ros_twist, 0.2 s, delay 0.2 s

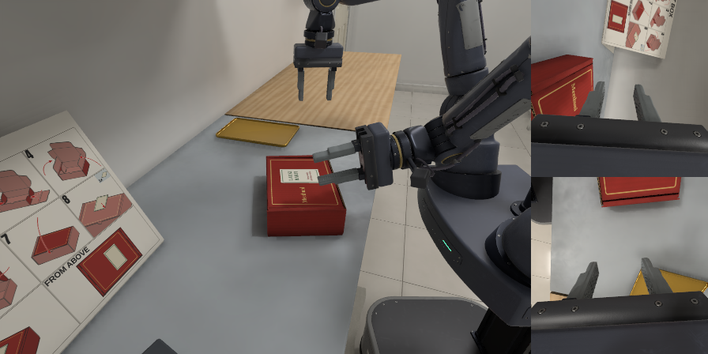R 455 -215 198, 1 1 -100, 100 3 1, 60. L 467 78 153, 97 4 -24, 24 1 97, 40. Base. Camera 550 616 468, 4 -85 -53, -100 -3 -2

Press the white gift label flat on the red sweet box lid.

right_twist: {linear: {x: 0.001, y: 0.002, z: 0.000}, angular: {x: 0.00, y: 0.00, z: 0.00}}
right_gripper: {position: 0.060}
left_twist: {linear: {x: 0.000, y: 0.000, z: 0.000}, angular: {x: 0.00, y: 0.00, z: 0.00}}
left_gripper: {position: 0.040}
cmd_vel: {linear: {x: 0.000, y: 0.000}, angular: {z: 0.00}}
